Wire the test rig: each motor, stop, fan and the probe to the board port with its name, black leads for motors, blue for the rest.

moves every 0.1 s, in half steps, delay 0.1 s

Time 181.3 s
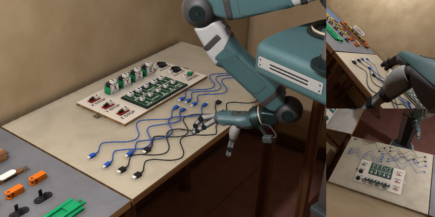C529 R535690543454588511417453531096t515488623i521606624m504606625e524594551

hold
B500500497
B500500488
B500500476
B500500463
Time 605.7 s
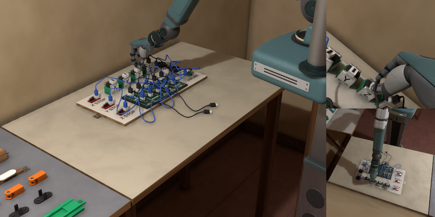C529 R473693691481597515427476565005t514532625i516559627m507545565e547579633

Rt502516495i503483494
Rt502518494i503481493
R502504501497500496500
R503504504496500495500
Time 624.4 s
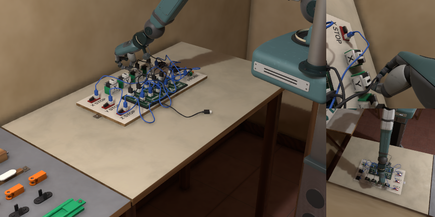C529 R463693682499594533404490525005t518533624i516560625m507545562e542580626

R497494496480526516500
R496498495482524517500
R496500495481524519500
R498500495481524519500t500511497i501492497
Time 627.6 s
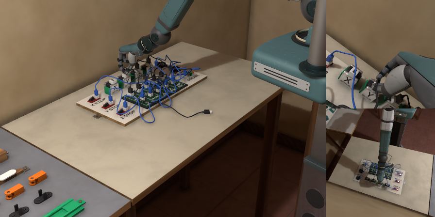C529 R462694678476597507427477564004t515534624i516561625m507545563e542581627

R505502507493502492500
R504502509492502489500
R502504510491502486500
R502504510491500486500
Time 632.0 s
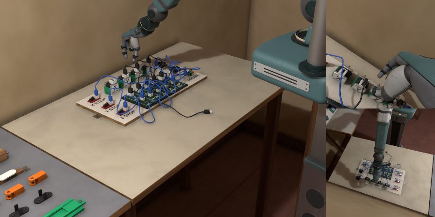C529 R469682681490599494431497572015t515526624i515568625m507544573e547569627

R595494444487526516500
R596502442487528516500
R596504442487526516500
R595502440487526516500
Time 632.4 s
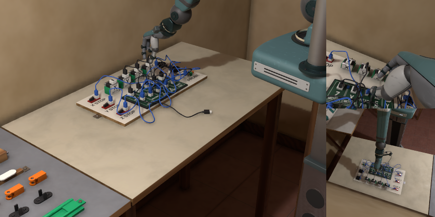C529 R487679669477597489445496584015t515526624i515567625m507544574e554555624

R595502442485526515500
R596504442485526515500
R596508442487526516500
R595516442487526516500
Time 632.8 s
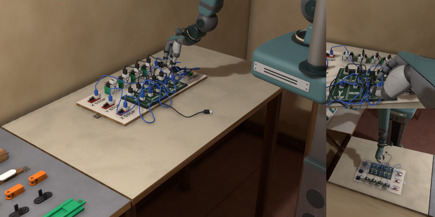C529 R507679657464592486462499593015t515526624i515567625m507544574e559548623

R592528442487526516500
R585544446487524516500
R581556450490524515500
R577564453490522515500
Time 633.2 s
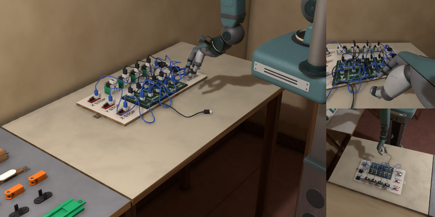C529 R525684646451586486480504598015t515526624i515567625m507544574e559551627

R577568453490522515500
R575568452490522515500
R575568454490522515500
R564558461493520512500
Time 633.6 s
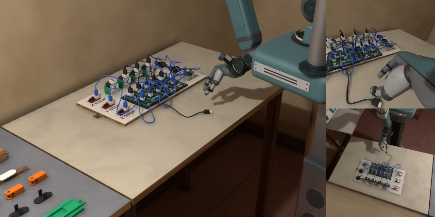C529 R540697636440579489495510599015t515526624i515567625m507544574e553572636

R550546470494516511500
R527526483
hold
hold
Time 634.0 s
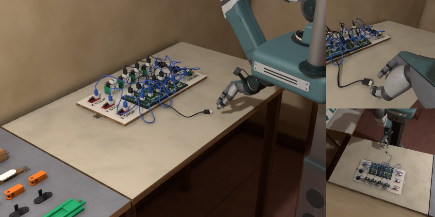C529 R550706630433574493505514599015t515526624i515567625m507544574e552593641

hold
hold
R495504502503500504500
R489506503507498508500
R478512507515496515500
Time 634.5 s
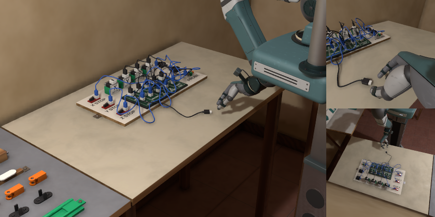C529 R550707630433574494505513599015t515526624i515567625m507544574e552593641

R473516508521494520500
R469522506518494517500
R469524504512494511500
R471522503505494507500
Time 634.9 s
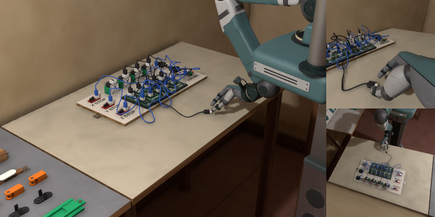C529 R545709631425566499501502600015t515526624i515567625m507544574e550604639

R477520501501494503500
R487514500
R496510500
R500504500500500500500
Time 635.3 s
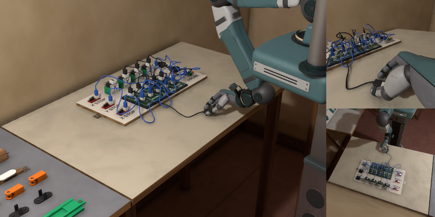C529 R540713632423564498497500600014t515526624i515567625m507544574e548608637

Rt500501500i501498500
R500504500t500511498i502489498m500500498
Rt501520494i503480493m500500497
Rt501524492i503477491
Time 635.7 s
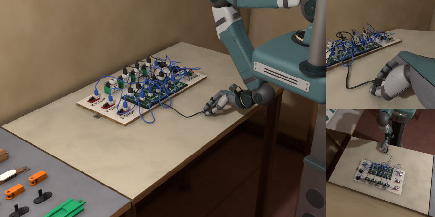C529 R540714632423564498497499600012t517528624i516565625m507544574e548608637

Rt500515495i502487495m500500497
Rt499507499i501495499m500500497
Rt498500500i500501501m500500497
Rt498499501i499501501m500500497
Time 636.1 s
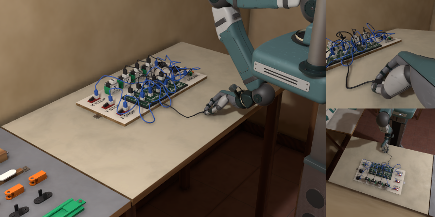C529 R540714632423564498497500600004t517533623i516560624m507544570e548608637

Rt498500500i500499500m500500497
Rt499502499i500497499m500500497
Rt499504499i501496499m500500497
R500502500501498498500t499505498i501495498m500500497
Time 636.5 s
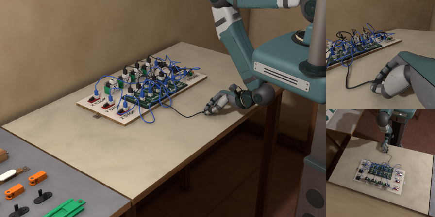C529 R540714632423564498497500600006t517532623i516561624m507544566e548608637

R499500502503492486500t499507498i501494498m500500497
R496498503505486473500m500501498
R496496503504480466500t498508498i500493498
R495496502505478464500
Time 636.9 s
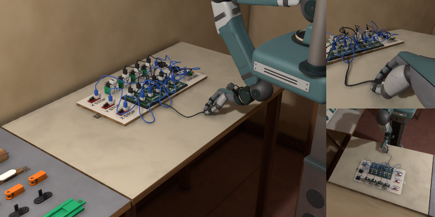C529 R539714632432573495490498600005t518532623i516560624m507545563e548604637

R495496502505476464500i501493498
R495498502504476466500
R495498502507476470500i501492498
R496500500510474473500
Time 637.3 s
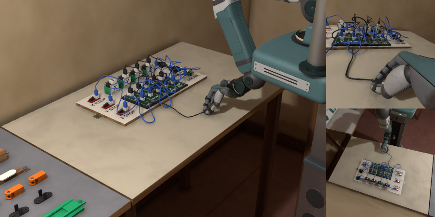C529 R539713632452587489474498597005t518533623i516560624m507545563e547591636

R496500500511472474500
R496500500511470474500
R496500500512470477500
R496502498512470477500
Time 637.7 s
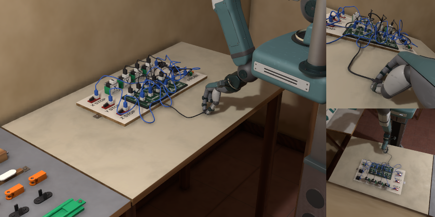C529 R539713632471595488455497589005t518533623i516561624m507545563e547583634

R495502497512470477500
R495500497510470478500
R496496498506480485500
R500490500
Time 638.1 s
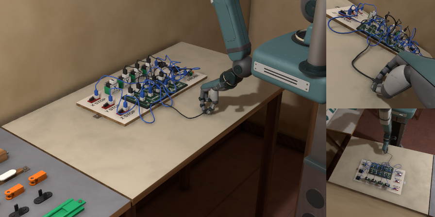C529 R539713632488599491438499578005t517533623i516561624m507545563e547578632

R500478500t498504499i501494498
R500468500t498501500i501497499
R500476500m500499502
R500490500
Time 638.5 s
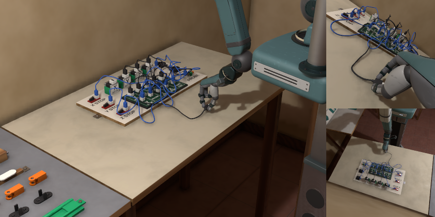C529 R539708632489599492436499577006t515532624i516561624m507545563e548572631

Rt500503500
hold
hold
hold
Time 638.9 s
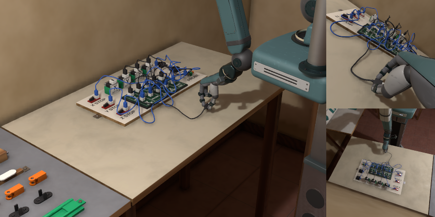C529 R539708632489599492436499577006t514532624i516561624m507544565e549571631

R485480508503496499500t501507498i500494499m500500501
R465458515504492497500t502509497i501492498m500501500
R448436522504488497500t502510497i501491498m500501499
R437424525506484497500i502490497m500501498
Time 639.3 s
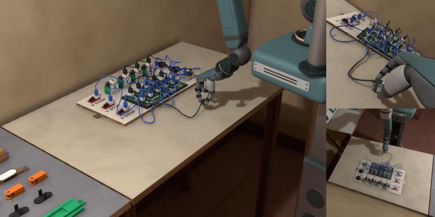C529 R534703634490599493434499575004t515533624i516561625m507544565e550566629

R430418529507482495500i501490497
R425422530507482495500
R417434533507482495500
R411448536507482495500
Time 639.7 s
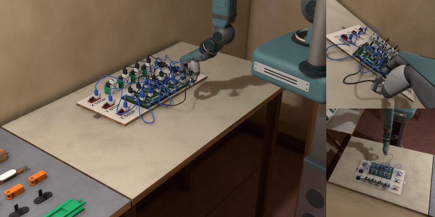C529 R520687640494600497425498566005t515533624i516560625m507545563e555549620

R404468540509480496500
R399482541509480496500
R396492542510480494500
R396496542510480494500t502512496i502488496
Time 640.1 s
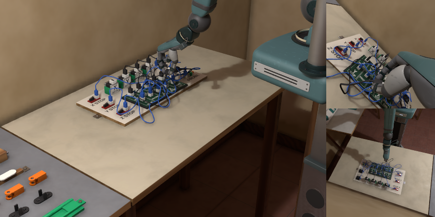C529 R500681648498600502416497555005t515533624i516560625m507545563e555546616

R396498542512480495500t502514496i502486495
R398496543511480497500t503516495i503484494
R398496543511482497500t503519494i504481493
R397498540511482497500t503521492i504479491
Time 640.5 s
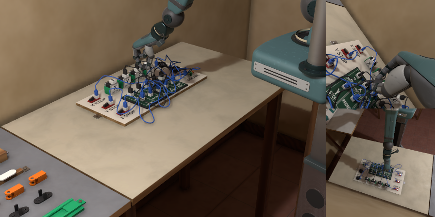C529 R479680658502600510409497542004t516534624i516560625m507545563e549554617

R397500540512482495500i503478491
R400506540512482495500
R413532535511484497500t503521492
R433558528508488498500
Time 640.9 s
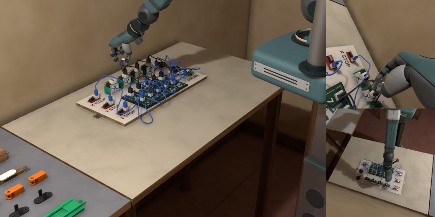C529 R459681666504598517405499530003t516534624i516560625m507545563e542567619

R459564517504494500500
R480554508
R495532502
Rt502515495i502484494m500500499
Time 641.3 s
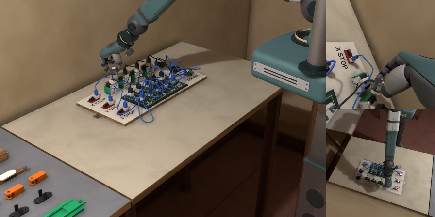C529 R451692669504598520403499526003t516534624i516560625m507545563e537584621

Rt502508497i501491497
hold
R502502501
R503510504t501508498i501492498
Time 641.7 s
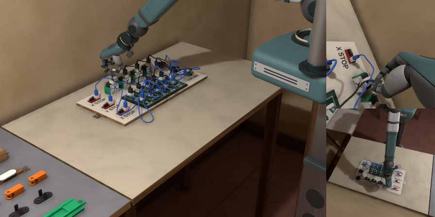C529 R451693669504598520403498526005t517533624i516560625m507545562e537585621

R505520507502500501500i501493498
R503524506505494498500t501507498
R502522505511488497500
R499514502517480498500t501506499i501493498
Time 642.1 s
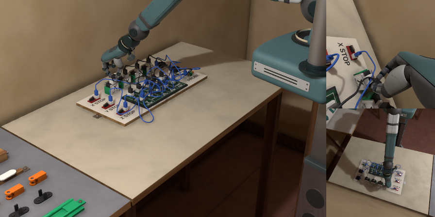C529 R452696671504597523403499524005t517533624i516560625m507545562e537588621

R498512499522476498500t500507498
R496512498524474497500t500509497i501491497
R498512499522474496500t501507498i501494498
R499512497515484497500t501508498i501493498
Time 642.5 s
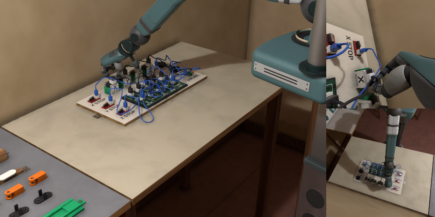C529 R451698671501593538400498507005t516533624i516560625m507545562e537589621

R501510498t502510497i502491497
Rt502512497i502489497
R500504500500500500500t503513496i502488496
R500494500t503515495i502486495
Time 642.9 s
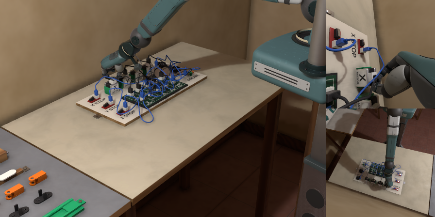C529 R451699671499591542400498502005t515533624i516560625m507545562e536590621

R501484498497502501500t503516495
R503474495491510504500i502485495
R506472492484520509500
R506474492480526512500t502510497i502490497
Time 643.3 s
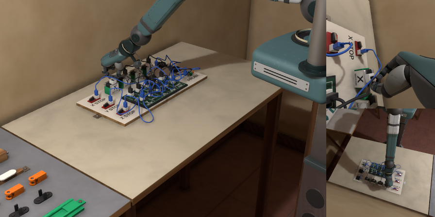C529 R452696670499592539400497506004t516533624i516560625m507545562e537587620

R506480492477528513500t501506499i501494498
R502484492477528513500
R499490493478528516500
R498494495480526516500
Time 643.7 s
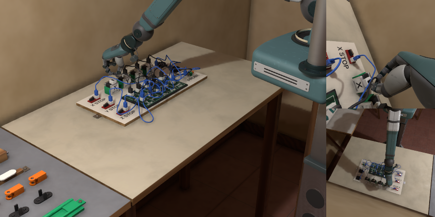C529 R452693668496597524404490526005t517532624i516560625m507545562e538582620

R497496496479526518500
R497496496479526518500
R498498495481526519500
R498500495480526521500
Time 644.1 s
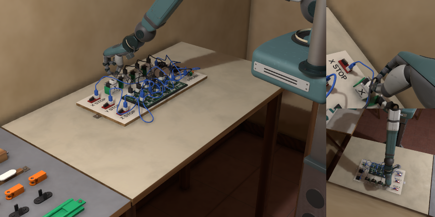C529 R451692666487599511412483545005t517532624i516560625m507545562e538581620

R498502495480524521500
R501502494482522520500
R501502494486518518500
R500502496492512511500
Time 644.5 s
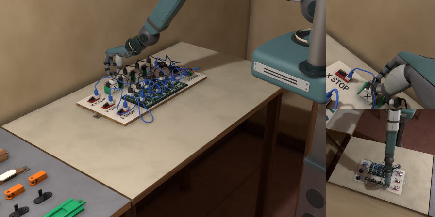C529 R451692665474597502424478562005t517532624i516560625m507545562e538581620

hold
hold
R500498500500500500500
hold
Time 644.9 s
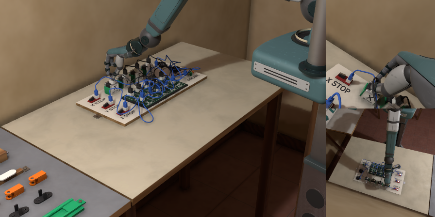C529 R450692664471596500427478565005t517532624i516560625m507545562e538581620

R497504501
R497508501
R497508501t500506498i501494498m500500501
R499504502
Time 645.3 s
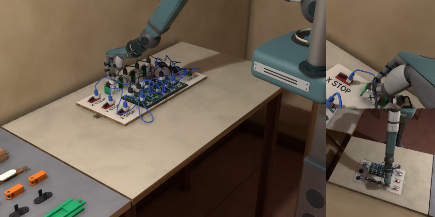C529 R450693664471596500427478565005t517532624i516560625m507545562e538582621

R504504497m500500502
R507504495
R503502499
R497502505
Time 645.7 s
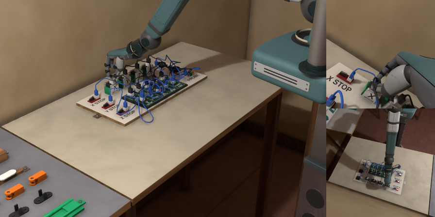C529 R451694664471596500427478565005t516533624i516560625m507545564e538582621

R501502503
R506502497
R506502497
R501502503
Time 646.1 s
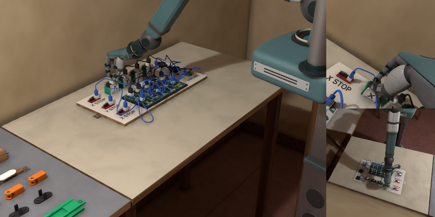C529 R451694664471596500427477565005t516533624i516560625m507545564e538582621

Rt500507498i501493498
R501502503t500508498i501492498m500500499
Rt500510497i501490497
Rt500511497i502489497
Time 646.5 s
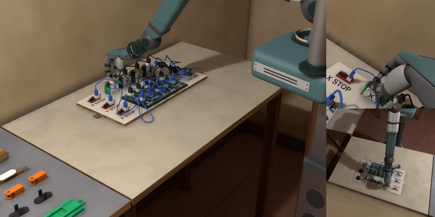C529 R451694664471596500427477565005t516533624i516561625m507545564e538583621

Rt500513496i502487495
R502504501499500497500
R502504501497500496500t500512496
R503502504495502493500i502488496
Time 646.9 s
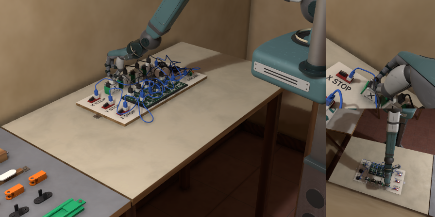C529 R451694664471596500427478565004t516534624i516560625m507545563e538583621

R503500506494502490500
R504500509493502487500
R504500509493502487500
R504500509491502486500
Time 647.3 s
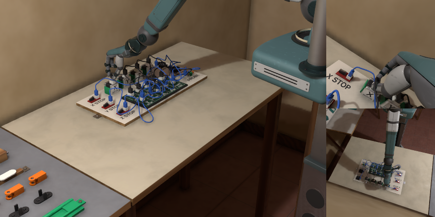C529 R451694665478597496426486566004t517534624i516561625m507545563e538582621

R503502511492500485500
R502502508498492483500
R502504505503488481500
R502506505498498492500
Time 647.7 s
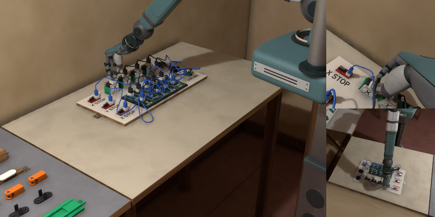C529 R452693667488599493424496565004t517534624i516561625m507545563e538583622

R500504504492510502500t500510497i501489497
R497502501496506503500t500505499i500493499
R496500498504494497500t500504499i500495499
R495500497504494497500m499500501
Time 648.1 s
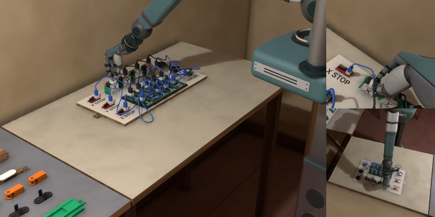C529 R452694667489599491425498566005t515533624i515561625m507545563e538585622

R496500500499502502500
R499502502499504502500
R504502502500500500500
R502500501501498498500
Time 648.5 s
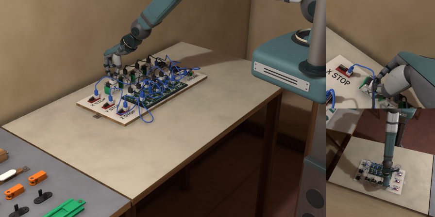C529 R451695667490599491424498565005t515533624i515561625m506545564e538585622

hold
R500500500
hold
Rt501506499i501493498m500500501
